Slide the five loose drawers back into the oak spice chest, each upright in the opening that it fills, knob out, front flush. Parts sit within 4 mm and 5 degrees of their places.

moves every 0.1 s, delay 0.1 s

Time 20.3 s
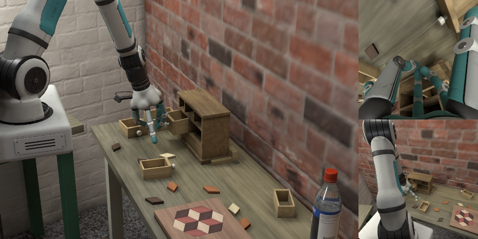C524 R481693677527596510589471534007t500488644i610464632m508509645r493509645l390464631e431547628

R512496504t500498502i503499497m501502501r499503502l497499497
R513497505501500499500t500501500i503499497m498499500r501500500l497499497
R514498504t500494504i504499496m501505503r498505503l494498495
R515498504500500499500t500497502
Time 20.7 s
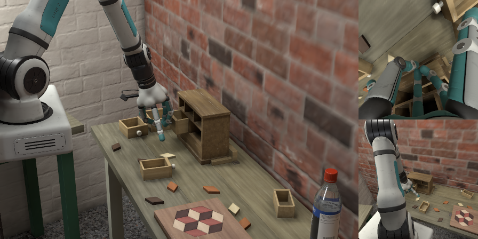C524 R486692679529595511589469534007t500488645i609464633m508509645r493508645l392465633e433548628

R514499504l497499498
R513499504m501502501l496499496
R511499503l498500498
R507499502
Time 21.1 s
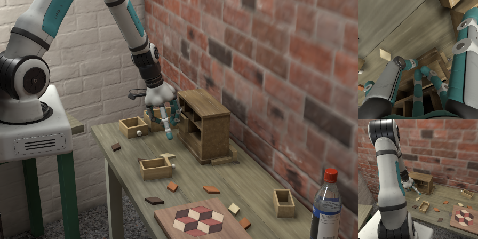C524 R492692681529595510589469534012t500485647i609464633m508511646r492511646l388464630e436550629

R503499500
hold
R500499499
hold
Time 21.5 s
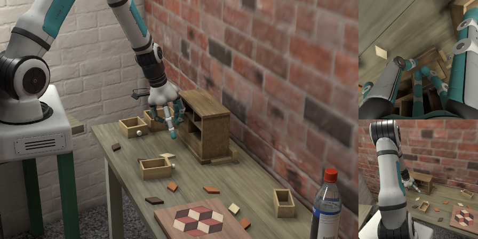C524 R494692682529595510589469534013t500485647i609464633m509512647r492511646l387464629e436550629

R498499499
R492497497500501501500
R485495498499504501500t500499500m501501500r499502500
R481494509500513502500t500495500m503504500r497505500
R479494524500523503500t500492500m505507500r495507500
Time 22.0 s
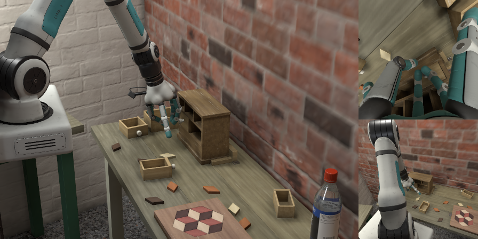C524 R489691683528596508592471526016t500484647i609464633m509513647r491513646l387464629e433549630

R484495539500533503500t500489500m506509500r493509500
R490496549501540502500t500490500m506508500r494508500
R493497553502544501500
R493497553502545501500
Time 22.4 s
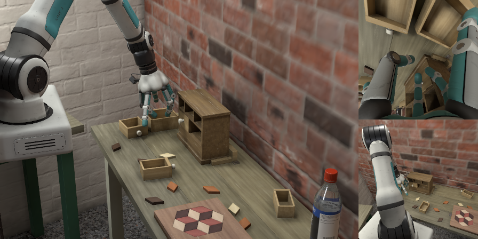C524 R483689702525596493593474473038t500472647i609464633m515521646r484521646l387464629e431558643

R493500552502544500500
R493504550503542500500m501501500
R493507545503537501500
R494508539502532501500
